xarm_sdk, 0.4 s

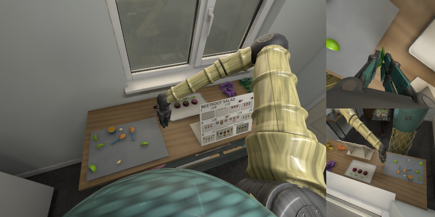R 612 -157 96, -1 0 -100, 33 -94 0, 12. Base. Head -15 48. Camera 126 -21 815, 65 -17 -74, -26 -97 0
arm.set_servo_cartesian([612.2, -157.0, 96.3, -179.8, 0.4, 19.2])
arm.set_gripper_position(93)
base.move(0.0, 0.0, 0.0)
head.move(-15.0, 48.0)

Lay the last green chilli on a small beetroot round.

arm.set_servo_cartesian([664.9, -241.7, 95.9, -180.0, 0.2, -1.0])
arm.set_gripper_position(70)
base.move(0.2, 0.0, 0.0)
